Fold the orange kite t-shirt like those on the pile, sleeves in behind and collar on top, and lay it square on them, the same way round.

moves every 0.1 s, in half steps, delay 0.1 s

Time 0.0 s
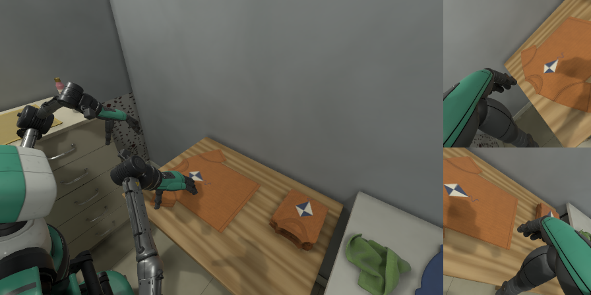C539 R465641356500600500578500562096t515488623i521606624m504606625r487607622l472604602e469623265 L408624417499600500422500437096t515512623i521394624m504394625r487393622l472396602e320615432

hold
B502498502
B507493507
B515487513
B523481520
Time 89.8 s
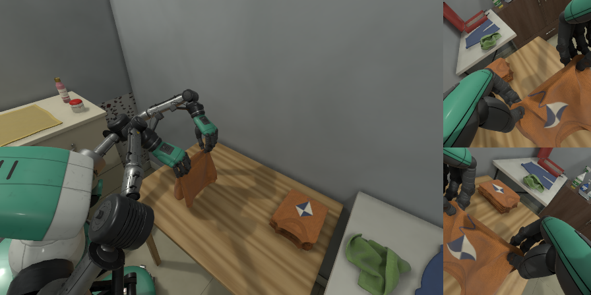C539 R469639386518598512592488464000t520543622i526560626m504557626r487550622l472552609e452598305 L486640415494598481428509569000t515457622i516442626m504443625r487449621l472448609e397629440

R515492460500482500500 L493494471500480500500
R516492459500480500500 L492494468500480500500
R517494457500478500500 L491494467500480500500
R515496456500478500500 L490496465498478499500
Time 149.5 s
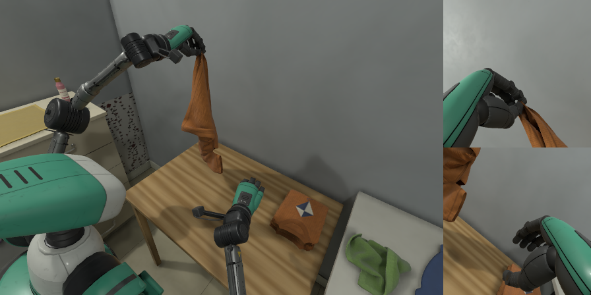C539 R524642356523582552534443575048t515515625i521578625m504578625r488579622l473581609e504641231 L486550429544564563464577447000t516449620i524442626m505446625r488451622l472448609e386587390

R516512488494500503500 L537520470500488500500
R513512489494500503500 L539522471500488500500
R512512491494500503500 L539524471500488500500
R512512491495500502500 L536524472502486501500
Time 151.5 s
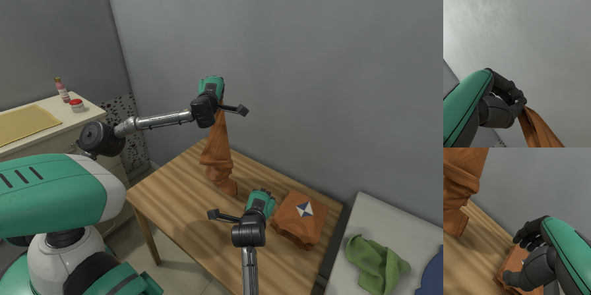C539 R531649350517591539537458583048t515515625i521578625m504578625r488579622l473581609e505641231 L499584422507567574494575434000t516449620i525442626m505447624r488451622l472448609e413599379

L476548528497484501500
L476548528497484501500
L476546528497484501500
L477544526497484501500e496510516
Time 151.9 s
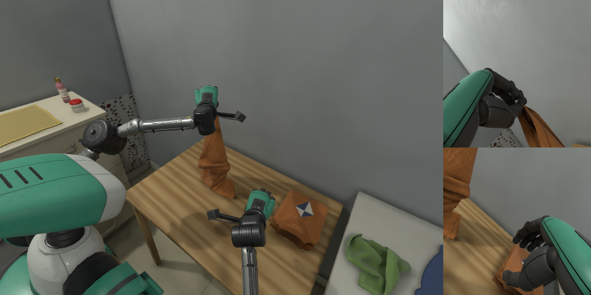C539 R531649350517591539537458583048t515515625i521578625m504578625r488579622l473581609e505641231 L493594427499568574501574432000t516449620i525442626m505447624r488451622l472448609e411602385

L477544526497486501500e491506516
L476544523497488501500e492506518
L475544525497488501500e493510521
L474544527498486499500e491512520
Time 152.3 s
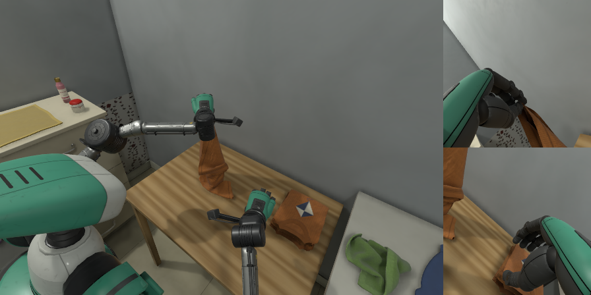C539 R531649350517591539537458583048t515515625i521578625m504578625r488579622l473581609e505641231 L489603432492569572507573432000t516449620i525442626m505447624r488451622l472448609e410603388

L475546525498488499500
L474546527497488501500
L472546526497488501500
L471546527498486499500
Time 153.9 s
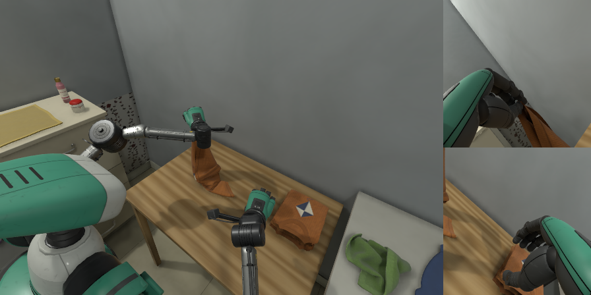C539 R531649351517591539537458583048t515515625i521578625m504578625r488579622l473581609e505641231 L477621443480571568519571432000t516449620i525442626m505447624r488451622l472448609e406610397

hold
hold
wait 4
R497502501497502501500 L487512499498502499500
R497504501495502502500 L472526501498504499500e469494524
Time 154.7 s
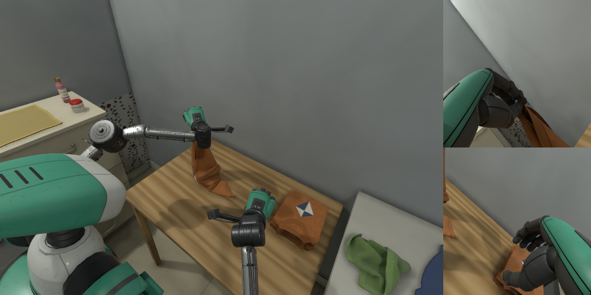C539 R531649350517591539537458583048t515515625i521578625m504578625r488579622l473581609e505641232 L477622443480571568519571432000t516449620i525442626m505447624r488451622l472448609e405610398

R494506503495502502500 L466532504498504499500e461490524
R494506503494504503500 L466532504497504498500e461494524
R491508504494504503500 L468534505496504500500e463502525
R493508505494502503500 L468534505496504500500e463498521
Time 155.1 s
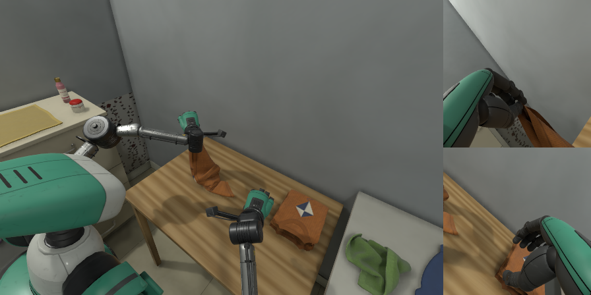C539 R530650351516592535540462584048t515515625i521578625m504578625r488579622l473581609e506640233 L471628443483572568517570430000t516449620i525442626m505447624r488451622l472448609e398609402

R490508506495502502500 L467534507497504501500e464490515
R489508508495502502500 L467532507498504499500e463482509
R487510507494504503500 L465534506497504498500e465480506
R487512507494504503500 L466538508496506500500e464486507
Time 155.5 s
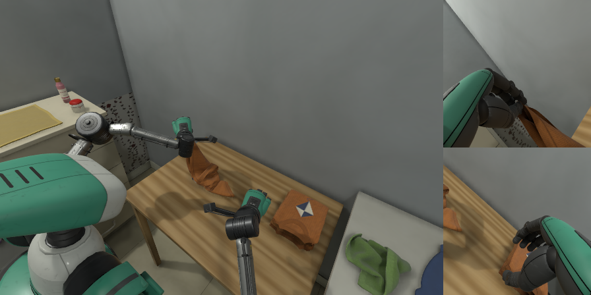C539 R528652352515594531542466584048t515515625i521578625m504578625r488579622l473581609e508640235 L464635445486573567515568429000t516449620i525442626m505447624r488451622l472448609e390607406

R485512510494504503500 L465536510496512500500e452496517
R482514513494504503500 L462536511496520500500e436504524
R478514515494502503500 L459536512496526500500e425510527
R475516516494502503500 L458538513496526500500e423512524
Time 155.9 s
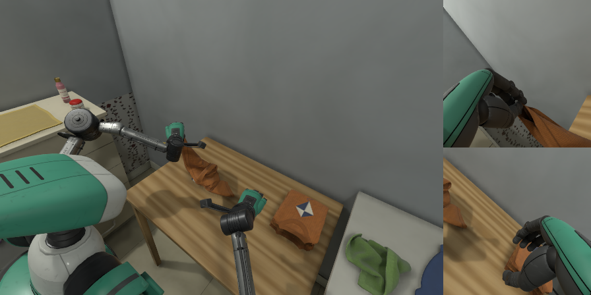C539 R525655354513596526545471584048t515515625i521578625m504578625r488579622l473581609e510639239 L457644446493575566508566426000t516449620i525442626m505447624r488451622l472448609e380606409

R473518519494504503500 L458538513497526501500
R472522521494504503500 L460540514497526501500
R469520524494504503500e519488536 L462540515496526500500
R469518524494504503500e516484537 L463540516496526500500e417540513
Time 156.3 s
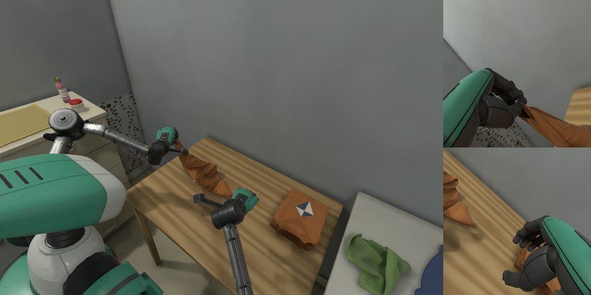C539 R519659358511597521548476585048t515515625i521578625m504578625r488579622l473581609e513638245 L449652449505576564493564424000t516449620i524442626m505447624r488451622l472448609e363609413

R470516522494504503500 L466536516496526500500e416550511
R471518523494504503500 L469536515496526500500e417552504
R471518523494502503500 L473534515497528501500m500508496e419554498
R472516521496502503500 L476532514497530501500e420558492
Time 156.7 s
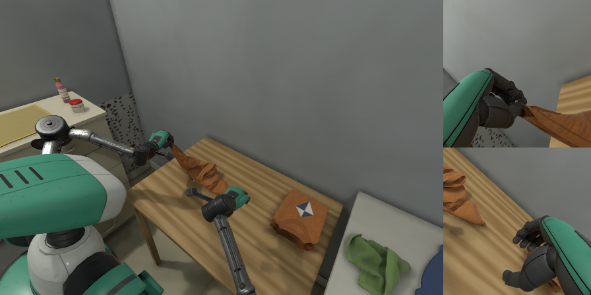C539 R512664363509598515551482584048t515515625i521578625m504578625r488579622l473581609e517635255 L441662453518579559476561425000t515449620i524443626m504446625r488451622l472448609e341621415

R472516521496502503500 L477532512497528501500e424558488
R474516522496502503500 L477530512500528500500l500501500
R476514523496502503500 L479530513500530500500
R474514522497502501500 L479530513497530501500
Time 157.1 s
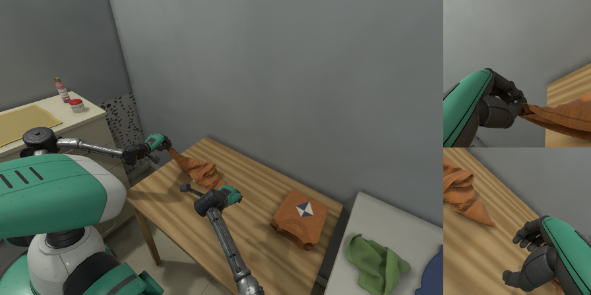C539 R506668368508599512553486584048t515515625i521578625m504578625r488579622l473581609e520634263 L437669455529580553460560431000t515449620i524443626m504446625r488451622l472449609e326632411

R472514521497504501500 L479528513497528501500
R472514521496504503500 L482528513498528499500
R474514522 L484528512498530499500
R473514524498502503500 L484528512497530501500
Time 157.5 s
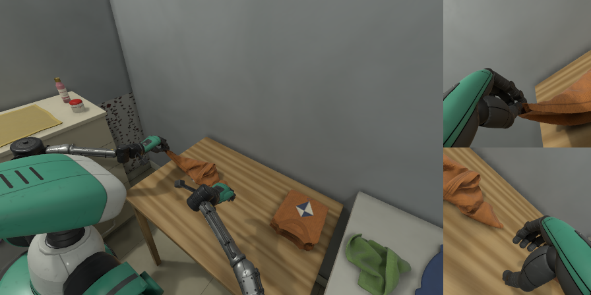C539 R501670372507599510555488583048t515515625i521578625m504578625r488579622l473581609e521633269 L433675457538581545447559439000t515449620i524443626m504446625r488451622l472449609e319637406

R473514524496502503500 L487528511499530502500
R476512523 L490524510499528502500
R485508515 L493512508498516499500
hold
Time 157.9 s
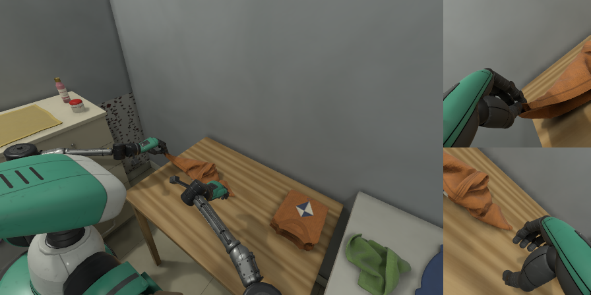C539 R495673377505600507556491583048t515515625i521578625m504578625r488579622l473581609e521633278 L431681459545582535434557451000t514449620i524444626m504446625r488451622l472449609e314641403

R499500497
hold
L500500500
hold
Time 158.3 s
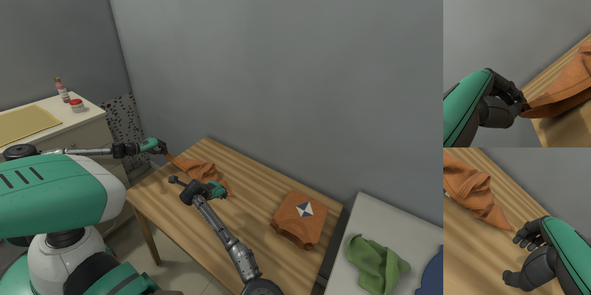C539 R495674377505600508556491583048t515515625i521578625m504578625r488579622l473581609e521633279 L431681460546582534434557452000t514449620i524444626m504446625r488451622l472449609e314641403

hold
hold
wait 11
R490498513497490496500r500499500
R482500529497478494500e499488522
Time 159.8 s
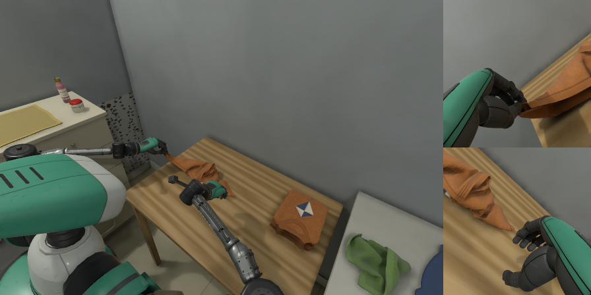C539 R494674377506600507555491583048t515515625i521578625m504578625r488579622l473581609e521633279 L431681460546582534434557452000t514449620i524444626m504446625r488451622l472449609e314641403

R480500537498472492500e497492530 L500500500500502500500
R481500535499472490500t500501500l500499500e498498529
R481500531497472489500i500499500m500499500e499500527
R481500531497470489500i499500500e496498528
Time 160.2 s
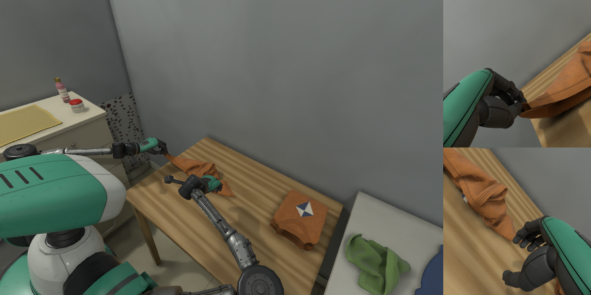C539 R490674385511599507536490593047t515515625i521578625m504578625r488578622l473580609e521632285 L431681460547582533433557452000t514449620i524444626m504446625r488451622l472449609e314641403

R482500533499470490500i500499500e495494525
R483500531499472490500t500501500r500499500
R483502530499472490500
R483502531498472492500l500499500
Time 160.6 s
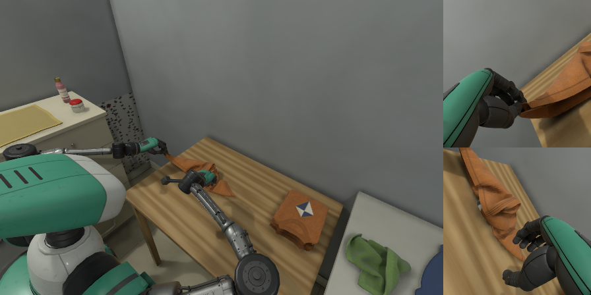C539 R487674392517598507515490598046t515516625i521577625m504577625r488578622l473580609e520631290 L431681460547582533433557452000t514449620i524444626m504446625r488451622l472449609e314641403

R483500530498472492500m500499500
R486500529499472490500t500501500m500499500
R486502529499472490500i500499500
R484502528497472489500i499500500r500499500
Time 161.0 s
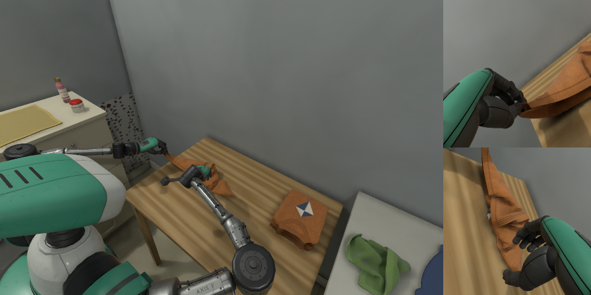C539 R483675399523597510491492599045t515517625i521577625m504577625r488577622l473579609e518631297 L431681460547582533433557452000t514449620i524444626m504446625r488451622l472449609e314641403

R486502529497472489500i500499500
R487502527498472492500t500501500l500499500
R488502525499474493500
R490504526502476492500e495500518
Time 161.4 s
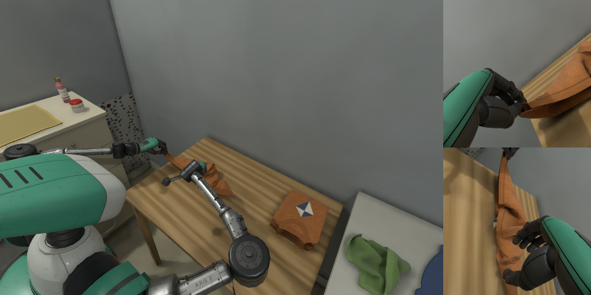C539 R481675405527595513470495595043t515518625i521576625m504577625r488577622l473579609e517631302 L431681460547582533433557452000t514449620i524444626m504446625r488451622l472449609e314641403

R488506525505476491500m500499500e494498515
R491508525505476491500
R491508525505478491500
R491514525502478492500r500499500l500499500
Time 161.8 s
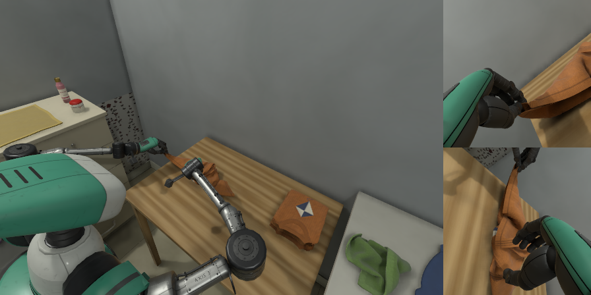C539 R479677410530593520456495590043t515518625i521576625m504576625r488577622l473578609e516631305 L431681460547582533434557452000t514449620i524444626m504446625r488451622l472449609e314641403

R493512526502476492500t500501500i500499500
R493514526504476493500i499500500r500499500
R494516524505478491500t500505499i500498500m500499500
R495516522505478491500t500501500i500501500m499500500r500499500
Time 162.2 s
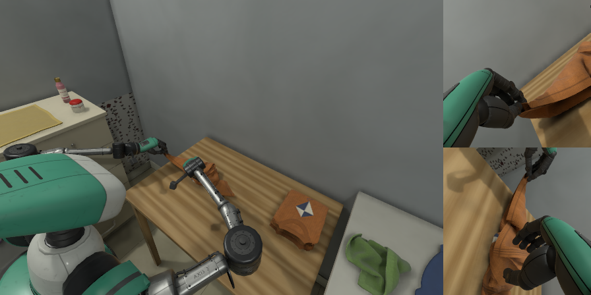C539 R477680416532591527441496581042t515519625i521576625m504576625r488576622l473578609e514634309 L431681460547582533433557452000t514449620i524444626m504446625r488451622l472449609e314641403

R495516522504476493500i500499500m500499500
R494518524504476493500t500499500l500499500
R496518523503478490500
R497518521502480492500i500499500
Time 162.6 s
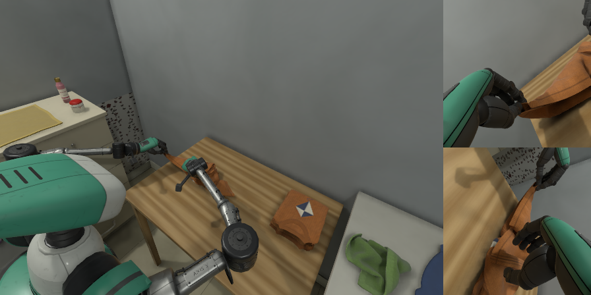C539 R476684421532588535428498569040t515520624i521575625m504575625r488575622l473577609e513637312 L431681460547582533433557452000t514449620i524444626m504446625r488451622l472449609e314641403

R498510512503486495500
hold
hold
hold
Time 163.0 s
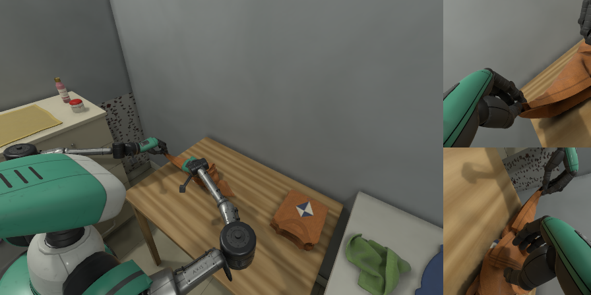C539 R476685424532586539422500563039t515520624i521574625m504574625r488575622l473577609e512639314 L431681460547582533433557452000t514449620i524444626m504446625r488451622l472449609e314641403

hold
R504506500
R511514501e501500498
R513516501
R512514502
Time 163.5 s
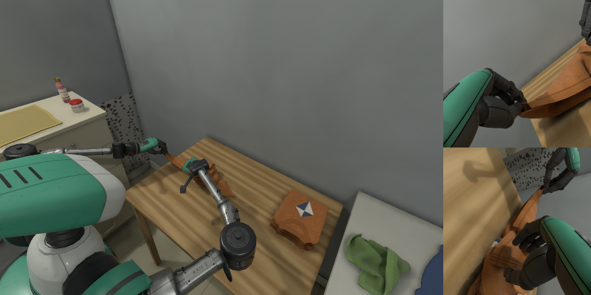C539 R477687424532586539423500563039t515520624i521574625m504574625r488575622l473577609e512639314 L431681460547582533433557452000t514449620i524444626m504446625r488451622l472449609e314641403

R508514502
R505512503
R504510505
R504508505r500498500l500498500
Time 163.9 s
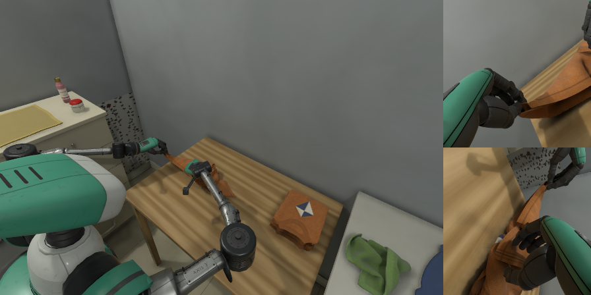C539 R479690425532586539423500563039t515520624i521574625m504574625r488575622l473577609e512641315 L431681460547582533433557452000t514449620i524444626m504446625r488451622l472449609e314641403

R503508504m500499500r500499500l500499500
R501506503
hold
hold
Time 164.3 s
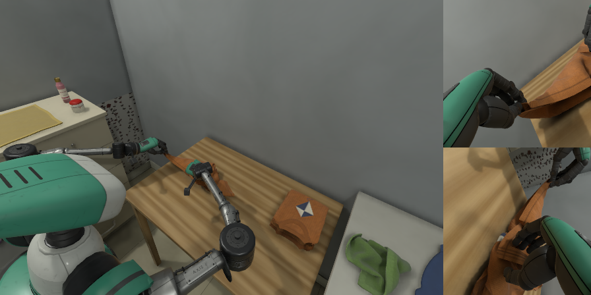C539 R479692425532586539423500563039t515520624i521574625m504574625r488574622l473576609e512641315 L431681460547582533433557452000t514449620i524444626m504446625r488451622l472449609e314641403

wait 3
R500500500
Rt500502500i500498500m500498500r500499500l500499500
Rt500504500m500499500r500495500l500495500
Rt500501500i500499500m500499500r500499500l500499500
Rt500505500i500498500m500499500r500496500l500496500
R500498500t500501500m500498500r499500500l499500500
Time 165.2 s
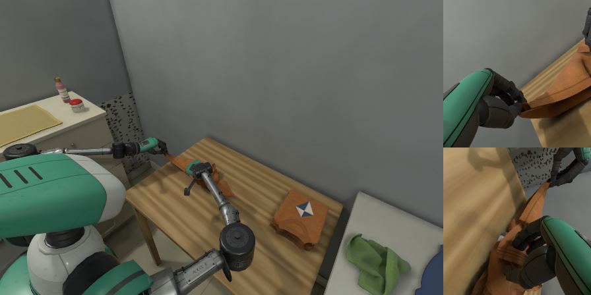C539 R479692426532586539423500563035t515522624i521572625m504572625r488571622l473573609e512641315 L431681460547582533433557452000t514449620i524444626m504446625r488451622l472449609e314641403

Rt500504500i500498500m500499500r500496500l500496500
Rt500501500m500499500r500499500l500499500
Rt500502500i500499500r500496500l500497500
Rt501510498i500494499m500497499l500497500
Rt500501500i501500500m499500500r500499500l500499500
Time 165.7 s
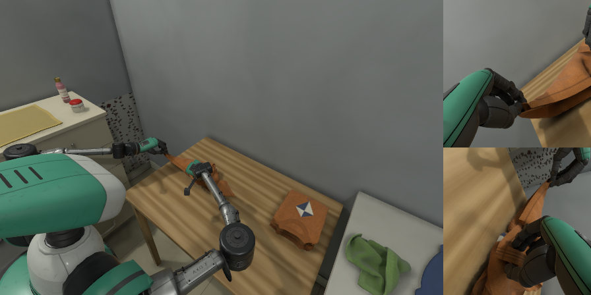C539 R479692426532586539423500563030t515525624i521570625m504571625r488568622l473570609e512641315 L431681460547582533433557452000t514449620i524444626m504446625r488451622l472449609e314641403

Rt500508498i500496499m500498499r500498500l500498500
Rt501515495i500492498m500495499r500498500l500498500
Rt502524491i499486496m501492498
R497498501t503524490i499487496m500492498r500498500l500498500
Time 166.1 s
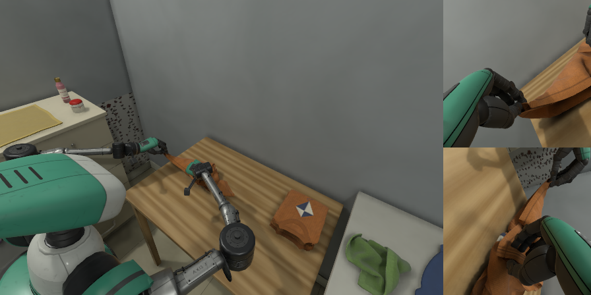C539 R479692426532586539423500563009t516540621i521562624m504566624r487565622l473567609e512641315 L431681460547582533433557452000t514449620i524444626m504446625r488451622l472449609e314641403

Ri500490497m500494498r500497500l500497500
Rt502512495m500496499r500497500l500497500
Rm500497500r500497500l500496500
Rt501510496i499489497m500497500r500497500
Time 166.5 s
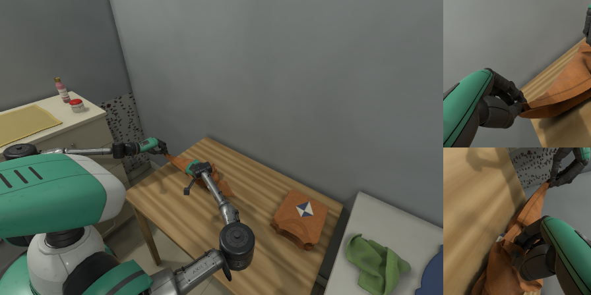C539 R479692426532586539422500563000t517548618i521560623m504560622r487562622l473564609e512641315 L431681460547582533433557452000t514449620i524444626m504446625r488451622l472449609e314641403

Rt501511495i499488497m500496500r500497500l500497500
hold
Rt502515493i499486495m500495499r500498500l500498500
Ri499486495r500498500l500498500
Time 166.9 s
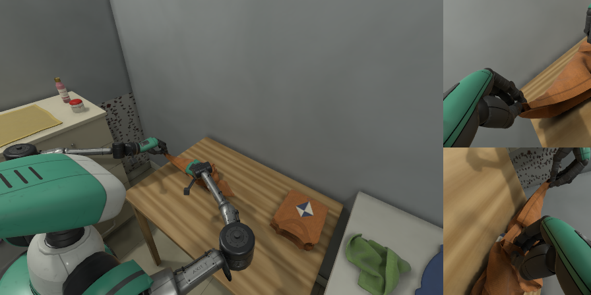C539 R479692426532586539422500563000t516548619i521560625m504558624r487557622l473559609e512641315 L431681460547582533433557452000t514449620i524444626m504446625r488451622l472449609e314641403

Rt502518491i499484494m500494498r500498500l500498500
Rt503520489i499483493r500498500l500498500
Ri499482493m501493497r500498500
Rt503520489l500498500
Rt503521489i499481493
Rr500499500
Rt503521488m500492497
Rt503522488i499480492r500499500l500499500
R498498499r500499500
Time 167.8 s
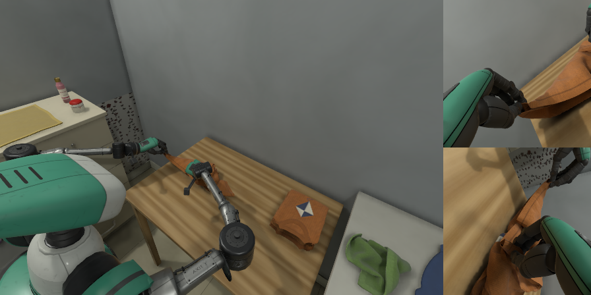C539 R479692426532586539423500563000t517549620i521559625m504557624r487554622l473556609e512641315 L431681460547582533433557452000t514449620i524444626m504446625r488451622l472449609e314641403

R500492496
R500486491m500492497r500499500l500499500
R502480485t503522488i496480492r500499500
R502476480
